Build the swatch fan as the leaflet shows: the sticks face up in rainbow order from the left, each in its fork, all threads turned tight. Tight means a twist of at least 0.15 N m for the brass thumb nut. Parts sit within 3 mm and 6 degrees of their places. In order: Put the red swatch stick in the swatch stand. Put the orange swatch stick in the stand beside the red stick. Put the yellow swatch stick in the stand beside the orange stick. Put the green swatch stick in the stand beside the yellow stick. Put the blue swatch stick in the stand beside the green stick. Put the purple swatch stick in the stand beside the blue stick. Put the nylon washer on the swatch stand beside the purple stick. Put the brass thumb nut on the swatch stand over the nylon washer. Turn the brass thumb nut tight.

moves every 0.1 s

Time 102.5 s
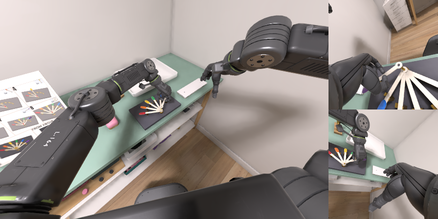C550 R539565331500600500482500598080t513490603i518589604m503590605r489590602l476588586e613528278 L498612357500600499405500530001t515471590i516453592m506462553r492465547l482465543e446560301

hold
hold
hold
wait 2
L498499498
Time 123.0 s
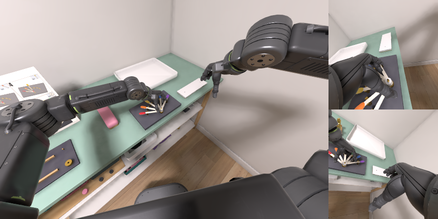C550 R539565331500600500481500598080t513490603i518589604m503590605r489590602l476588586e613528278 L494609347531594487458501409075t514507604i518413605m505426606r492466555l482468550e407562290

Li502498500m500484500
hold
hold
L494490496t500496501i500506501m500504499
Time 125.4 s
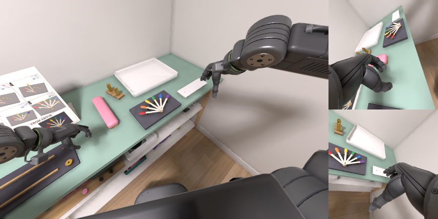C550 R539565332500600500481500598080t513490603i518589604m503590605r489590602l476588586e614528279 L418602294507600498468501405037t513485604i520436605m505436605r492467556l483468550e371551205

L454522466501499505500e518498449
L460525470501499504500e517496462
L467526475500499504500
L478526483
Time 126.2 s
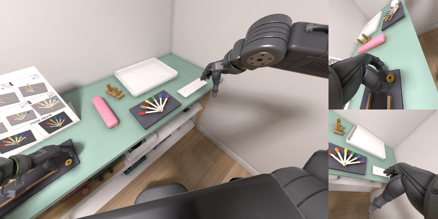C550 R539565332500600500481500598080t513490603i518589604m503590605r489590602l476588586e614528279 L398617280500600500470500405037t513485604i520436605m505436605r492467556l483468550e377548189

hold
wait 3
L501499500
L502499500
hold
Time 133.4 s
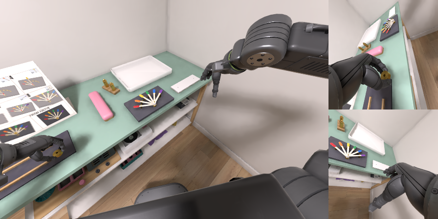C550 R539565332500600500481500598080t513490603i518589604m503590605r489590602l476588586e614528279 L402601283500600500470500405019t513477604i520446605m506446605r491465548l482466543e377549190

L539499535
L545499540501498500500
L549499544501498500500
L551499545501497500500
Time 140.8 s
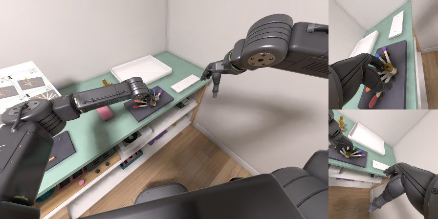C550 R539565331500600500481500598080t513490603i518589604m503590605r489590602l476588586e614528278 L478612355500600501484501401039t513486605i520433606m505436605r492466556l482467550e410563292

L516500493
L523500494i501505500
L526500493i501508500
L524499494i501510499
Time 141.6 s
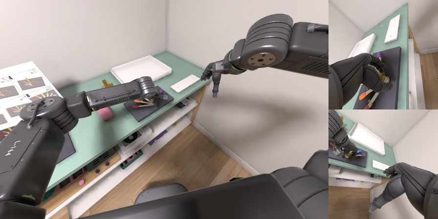C550 R539565331500600500481500598080t513490603i518589604m503590605r489590602l476588586e613528278 L485612357500600500483500401036t513486605i520437605m506437605r492466556l482467550e417564295

L459500501i500498500m500499500
L475499489
L498499486
L513499489
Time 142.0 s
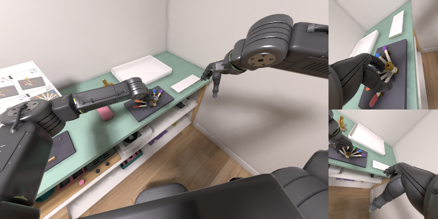C550 R539565331500600500481500598080t513490603i518589604m503590605r489590602l476588586e614528278 L478612356500600501483501401037t513486605i520436605m505436605r492466556l482467550e409563291

L520500493
L524500494
L526499493i501507500
L525499494i501510500
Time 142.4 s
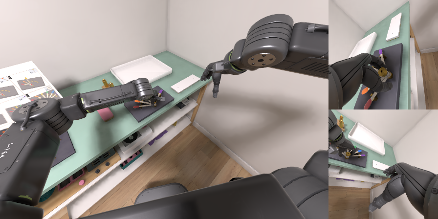C550 R539565331500600500481500598080t513490603i518589604m503590605r489590602l476588586e614528278 L485612354500600500484500401042t513486605i520434605m505429606r492466556l482467550e414564293

L519499500i500508500
L508500509i500502500m501509499
L481500514i500498500e495496499
L460500513m500501500
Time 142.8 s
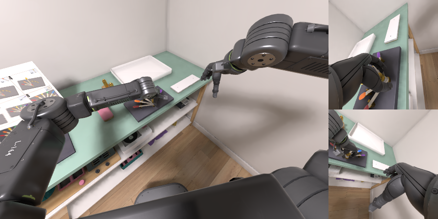C550 R539565331500600500481500598080t513490603i518589604m503590605r489590602l476588586e613528278 L485613357500600500483500401036t513486605i520437605m506437605r492466556l482467550e417564295

L459499501
L475499490m499498500
L498499486
L513499489m500499500
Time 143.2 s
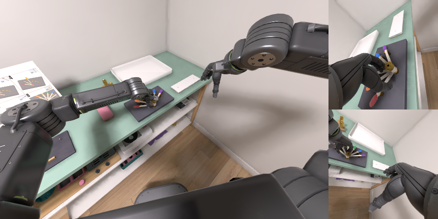C550 R539565331500600500481500598080t513490603i518589604m503590605r489590602l476588586e614528278 L478612356500600501483501401037t513486605i520436605m505436605r492466556l482467550e409563291

L520499493
L524500494
L526499493i501507500
L525499493i501510499
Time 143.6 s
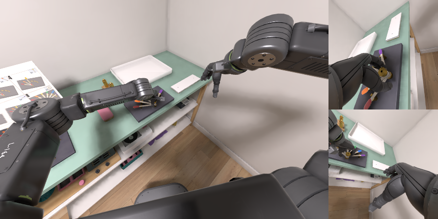C550 R539565331500600500481500598080t513490603i518589604m503590605r489590602l476588586e614528278 L485612354500600500484500401042t513486605i520434606m505429606r492466556l482467550e414564293

L519499500i500508499m501506499
L508500509i500501500m501509499
L481500515i500498500e494497498
L460500513m500501500e477495491
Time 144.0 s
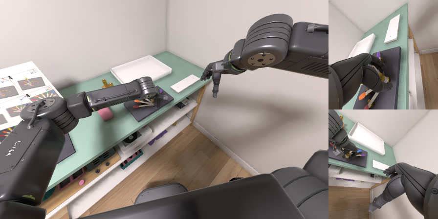C550 R539565331500600500481500598080t513490603i518589604m503590605r489590602l476588586e613528278 L487613356500600500483500401036t513486605i520437605m506437605r492466556l482467550e417564295

L459499501m500499500
L475499489
L498499486
L513499489
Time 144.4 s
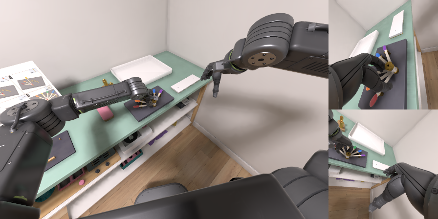C550 R539564331500600500481500598080t513490603i518589604m503590605r489590602l476588586e614528278 L478612356500600501483501401037t513486605i520436605m506436605r492466556l482467550e409563291

L520500493
L524500494
L526499493i501507500
L525499494i501510500m500501500
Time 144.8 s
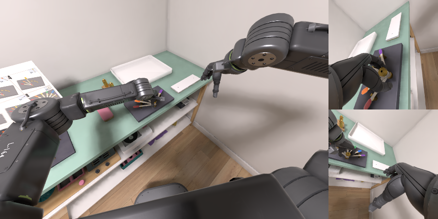C550 R539564331500600500482500598080t513490603i518589604m503590605r489590602l476588586e614528277 L485612354500600500484500401042t513486605i520434605m505429606r492466556l482467550e414564293

L520499500i500508500m501506499
L508500509i500502500m500509499
L481500515i500498500e494497498
L460500513m500501500e476495490
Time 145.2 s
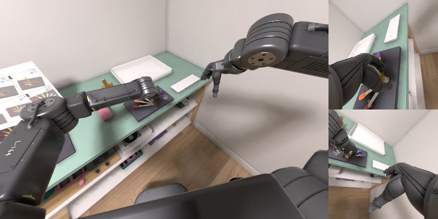C550 R539565331500600500481500598080t513490603i518589604m503590605r489590602l476588586e613528278 L485613357500600500483500401036t513486605i520437605m505438605r492466556l482467550e417564295

L459499501m500499500
L475499489
L498499486
L513499489
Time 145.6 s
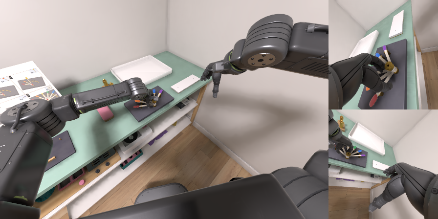C550 R539565331500600500481500598080t513490603i518589604m503590605r489590602l476588586e614528278 L478613355500600501484501401037t513486605i520435605m505436605r492466556l482467550e409563291

L520499493
L524499494
L526499493i501507500
L525499493i501510500
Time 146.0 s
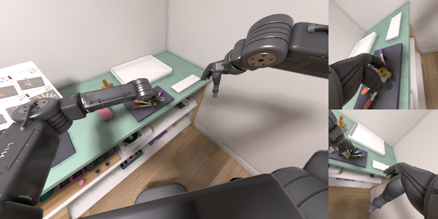C550 R539565331500600500481500598080t513490603i518589604m503590605r489590602l476588586e614528278 L485613354500600500484500401041t513486605i520434606m504429606r492466556l482467550e414564293

L519500500i500508499
L508500509i500501500m501509499
L481500515i500498500
L460500513m500501500e476496490
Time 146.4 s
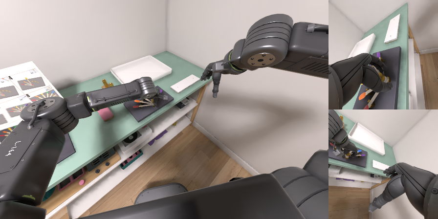C550 R539565331500600500481500598080t513490603i518589604m503590605r489590602l476588586e613528278 L485613357500600500483500401036t513486605i520437605m506437605r492466556l482467550e417564295

L459499501m500499500
L475499489
L498499486
L513499489
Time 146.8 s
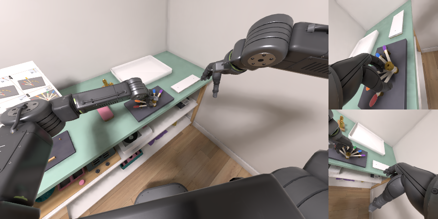C550 R539565331500600500481500598080t513490603i518589604m503590605r489590602l476588586e614528278 L478613355500600501484501401038t513486605i520435605m506436605r492466556l482467550e409563291

L520500493
L525499494
L526499493i501507500
L525499494i501510500m500501500
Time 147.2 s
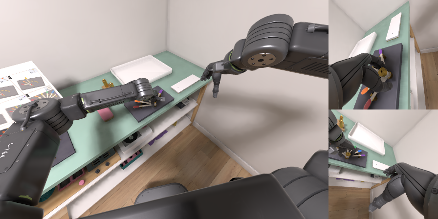C550 R539565331500600500482500598080t513490603i518589604m503590605r489590602l476588586e614528278 L485613354500600500484500401041t513486605i520434606m505429606r492466556l482467550e414564293

L519499500i500508499m501506499
L510500509i500501500m500509499
L493500514i500498500m500505499
L481500512m500501500
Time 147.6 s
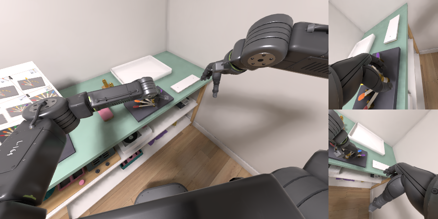C550 R539565331500600500481500598080t513490603i518589604m503590605r489590602l476588586e613528278 L487613357500600500483500401036t513486605i520437605m505438605r492466556l482467550e418564295

L481499507m500499500
L489499502
hold
hold
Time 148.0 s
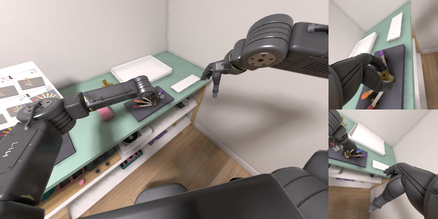C550 R539565331500600500481500598080t513490603i518589604m503590605r489590602l476588586e613528278 L483613359500600500483500401037t513486605i520436605m505436605r492466556l482467550e415564294

hold
hold
hold
L486499492e487496495
L476499486
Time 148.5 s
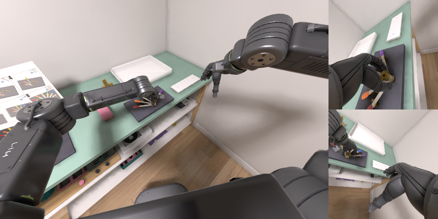C550 R539565331500600500481500598080t513490603i518589604m503590605r489590602l476588586e613528278 L483613358500600500483500401037t513486605i520436605m505436605r492466556l482467550e414564294

L483499486
L500499489
L516500493i499504500
L523500494i500506500
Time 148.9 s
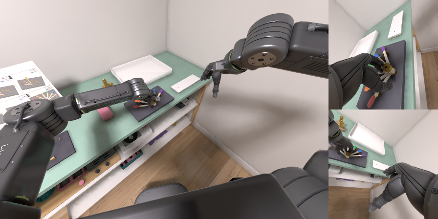C550 R539564331500600500481500598080t513490603i518589604m503590605r489590602l476588586e614528278 L480613355500600500484500401040t513486605i519429606m505436605r492466556l482467550e411564292

L525499493i500509499
L524499494i500511499
L518499500i500508499
L507500509i500501500m501509499
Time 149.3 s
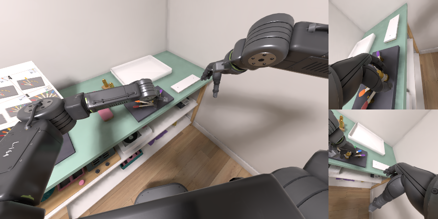C550 R539564331500600500482500598080t513490603i518589604m503590605r489590602l476588586e613528278 L488613354500600500483500401037t513486605i520439605m505433606r492466556l482467550e416564294

L482500515i500497500
L461500513m500501500e478496491
L460499501m500499500
L475499489
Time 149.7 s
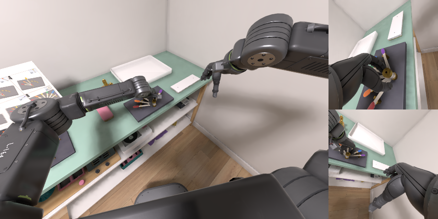C550 R539565331500600500481500598080t513490603i518589604m503590605r489590602l476588586e613528278 L479613358500600500484500401036t513486605i520436605m506437605r492466556l482467550e412564292

L497499486
L512499489
L520500493499500500500
L524500494
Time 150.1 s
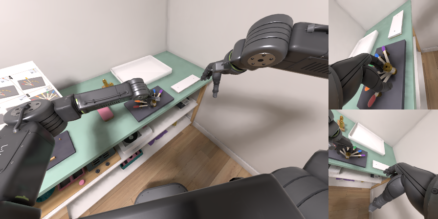C550 R539565331500600500481500598080t513490603i518589604m503590605r489590602l476588586e614528278 L479613355500600500484500401039t513486605i518433605m506436605r492466556l482467550e411564292

L526500493i501506500
L525499493i501509500m500501500
L519499500i501508500m501506499
L508499509i501502500m500509499
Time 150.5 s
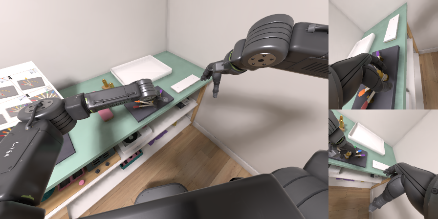C550 R539565331500600500482500598080t513490603i518589604m503590605r489590602l476588586e613528278 L488613354500600500483500401038t513486605i520437605m505433606r492466556l482467550e416565294

L482500515i500499500e494497498
L460500513m500501500e476496490
L459500502m500499500
L475499489
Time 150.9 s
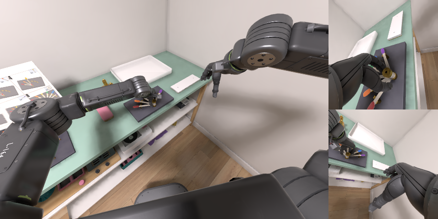C550 R539565331500600500481500598080t513490603i518589604m503590605r489590602l476588586e613528278 L479613358500600499483499401036t513486605i520436605m505437605r492466556l482467550e411564292

L498499486
L513499489
L520500493
L524500494
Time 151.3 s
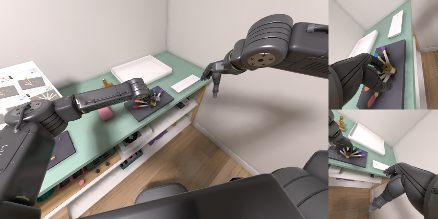C550 R539565331500600500481500598080t513490603i518589604m503590605r489590602l476588586e614528278 L480613355500600500484500401040t513486605i518430605m505436605r492466556l482467550e411564292

L526499493i501507500
L525499493i501509500
L519499500i500508500
L508500509i500502500m501509499
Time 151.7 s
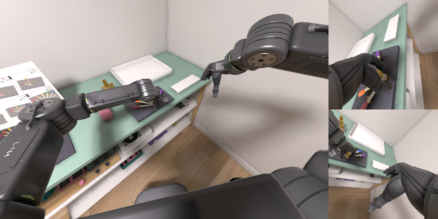C550 R539565331500600500482500598080t513490603i518589604m503590605r489590602l476588586e613528278 L488613354500600500483500401038t513486605i520437605m505433606r492466556l482467550e416565294

L481500515i500499500e495496499
L460500513m500501500
L459499501i500498500m500499500
L475499489
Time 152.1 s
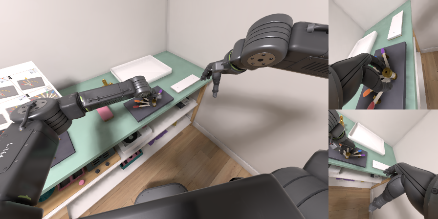C550 R539565331500600500481500598080t513490603i518589604m503590605r489590602l476588586e613528278 L481613358500600499483499401036t513486605i520437605m505437605r492466556l482467550e411564292

L498499486
L513499489
L520500493
L524500494
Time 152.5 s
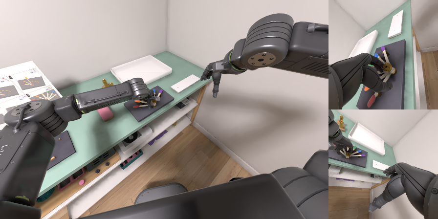C550 R539565331500600500481500598080t513490603i518589604m503590605r489590602l476588586e614528278 L480613355500600500484500401040t513486605i518430606m505436605r492466556l482467550e411564292

L526499493i501507500
L525499494i501510499
L519499500i500508499m501506499
L508500509i500502500m501509499
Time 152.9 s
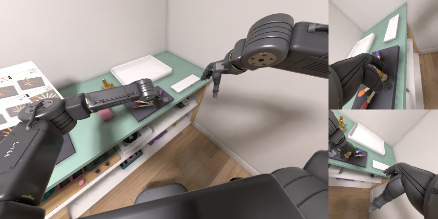C550 R539564331500600500482500598080t513490603i518589604m503590605r489590602l476588586e613528278 L488613354500600500484500401038t513486605i520438605m505433606r492466556l482467550e416565294

L482500514i500498500m500505499e494496498
L460500513m500501500
L459499502i500498500m500499500
L475499489
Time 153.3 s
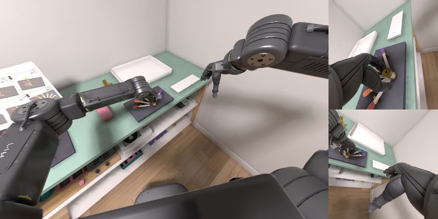C550 R539565331500600500481500598080t513490603i518589604m503590605r489590602l476588586e613528278 L479613358500600499483499401036t513486605i520436605m505437605r492466556l482467550e412564292

L498499486
L513499489
L520500493
L524500494
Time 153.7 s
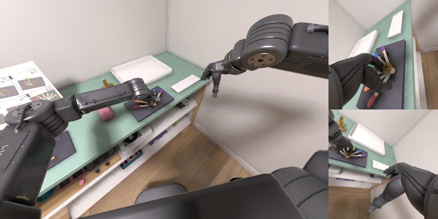C550 R539565331500600500481500598080t513490603i518589604m503590605r489590602l476588586e614528278 L480613355500600500484500401040t513486605i518430605m506436605r492466556l482467550e411564292

L525500493i501507500
L525499493i501510500
L519499500i501508499
L508499509i500502500m500509499
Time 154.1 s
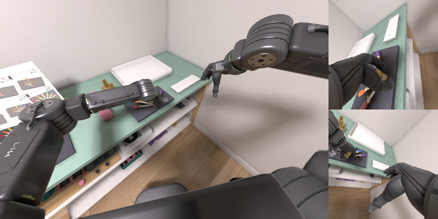C550 R539565331500600500482500598080t513490603i518589604m503590605r489590602l476588586e613528278 L488613354500600500484500401038t513486605i520438605m506433606r492466556l482467550e416565294

L481499515i500498500e495496499
L460500513m500501500e477495491
L459500502m500499500
L475499489
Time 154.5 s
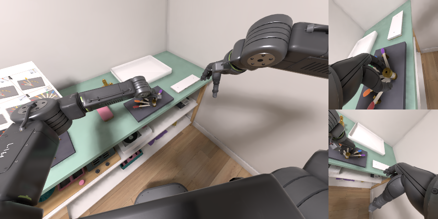C550 R539565331500600500481500598080t513490603i518589604m503590605r489590602l476588586e613528278 L481613358500600499483499401036t513486605i520436605m505437605r492466556l482467550e411564292

L498499486
L513499489
L520500493
L524500494
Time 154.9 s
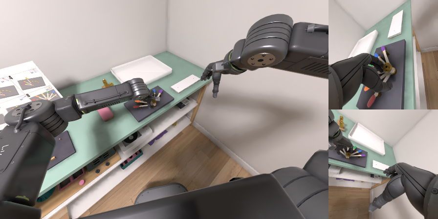C550 R539565331500600500481500598080t513490603i518589604m503590605r489590602l476588586e614528278 L480613355500600500484500401040t513486605i519430605m505436605r492466556l482467550e411564292

L526500493i501507500
L525499493i501510500
L519499500i500508499m501506499
L510499509i500501500m501509499
